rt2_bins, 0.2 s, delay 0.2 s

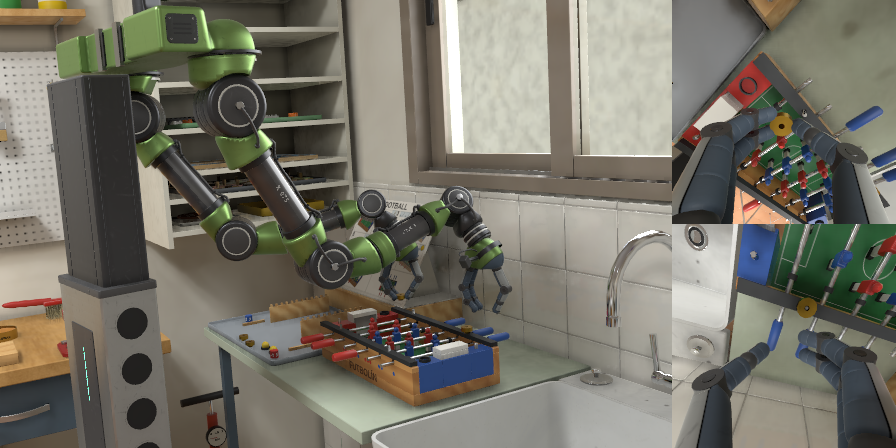R 601 -396 157, 0 0 -100, -22 98 0, 31, tips 0 -25 146, 12 24 146, -12 24 147. L 585 -131 150, -1 2 -100, 55 -83 -3, 15, tips 0 16 145, 12 -16 146, -12 -16 146. Base. Camera -653 -1521 589, 60 79 -13, 79 -61 -7

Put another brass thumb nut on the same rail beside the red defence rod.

0 128 128 128 128 128 128 191 128 128 128 128 128 128 128 128 128 129 127 124 128 128 128 254 128 128 128 128 128 128 128 128 128 128 128 128
